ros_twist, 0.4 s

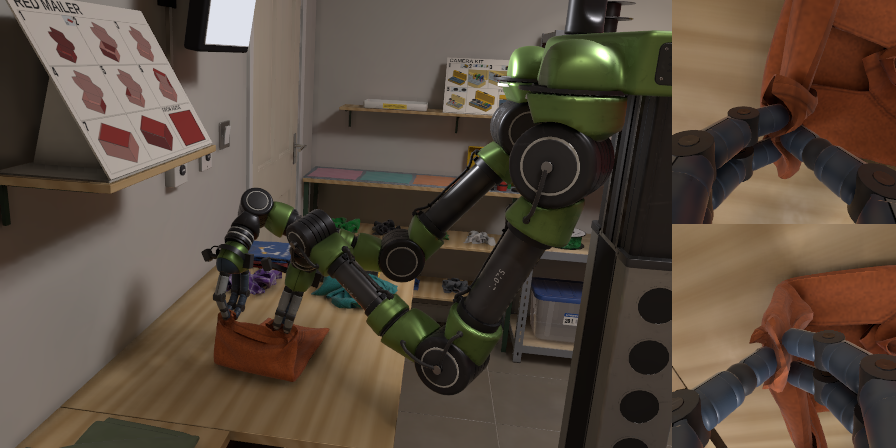R 672 -61 130, 2 19 -98, -26 -95 -19, 2, tips 0 -11 145, 12 7 146, -12 7 147. L 543 -33 128, 27 6 -96, 4 -100 -6, 0, tips 0 6 145, 12 -6 147, -12 -7 146. Base. Camera 266 1129 678, 14 -95 -27, -99 -16 4

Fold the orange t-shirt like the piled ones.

right_twist: {linear: {x: -0.017, y: -0.098, z: 0.009}, angular: {x: 0.16, y: 0.00, z: 0.02}}
right_gripper: {position: 0.000}
right_thumb: {thumb_x: 0.000, thumb_y: 0.000, thumb_z: 0.000}
right_index: {index_x: 0.000, index_y: 0.000, index_z: 0.000}
right_middle: {middle_x: 0.000, middle_y: 0.000, middle_z: 0.000}
left_twist: {linear: {x: -0.016, y: -0.097, z: 0.008}, angular: {x: 0.15, y: -0.06, z: -0.04}}
left_gripper: {position: 0.000}
left_thumb: {thumb_x: 0.000, thumb_y: 0.000, thumb_z: 0.000}
left_index: {index_x: 0.000, index_y: 0.000, index_z: 0.000}
left_middle: {middle_x: 0.000, middle_y: 0.000, middle_z: 0.000}
cmd_vel: {linear: {x: 0.000, y: 0.000}, angular: {z: 0.000}}
